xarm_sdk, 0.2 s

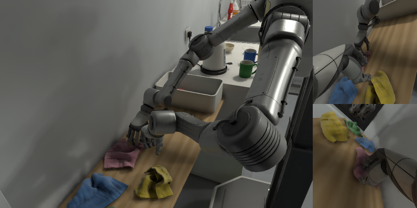R 606 237 32, 11 19 -98, 20 96 21, 28, tips 15 29 135, 25 72 136, 7 73 135, -11 73 131. L 461 361 143, 0 0 -100, -77 64 0, 35, tips 14 -25 134, 25 -76 135, 7 -76 135, -11 -76 132. Camera 139 1014 818, 35 -77 -54, -92 -38 -6
right.set_servo_cartesian([606.0, 236.9, 31.9, 168.0, 3.8, 167.2])
right.set_gripper_position(225)
right.move_thumb(15.0, 28.8, 134.5)
right.move_index(24.6, 72.3, 135.7)
right.move_middle(6.8, 72.8, 135.4)
right.move_ring(-11.0, 73.0, 131.2)
left.set_servo_cartesian([460.6, 360.6, 142.8, -180.0, 0.2, -129.7])
left.set_gripper_position(285)
left.move_thumb(14.4, -25.3, 134.1)
left.move_index(24.7, -76.1, 135.1)
left.move_middle(6.8, -76.4, 135.4)
left.move_ring(-11.2, -76.1, 131.8)

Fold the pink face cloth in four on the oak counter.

right.set_servo_cartesian([606.0, 236.7, 22.6, 168.1, 3.9, 167.2])
right.move_thumb(14.8, 28.4, 133.7)
right.move_index(24.7, 72.1, 135.7)
right.move_middle(6.8, 72.8, 135.3)
right.move_ring(-11.0, 72.7, 131.2)
left.set_servo_cartesian([460.7, 360.4, 142.8, -180.0, 0.2, -129.7])
left.set_gripper_position(287)
left.move_thumb(14.0, -25.1, 134.1)
left.move_index(24.6, -76.2, 135.1)
left.move_middle(6.8, -76.5, 135.4)
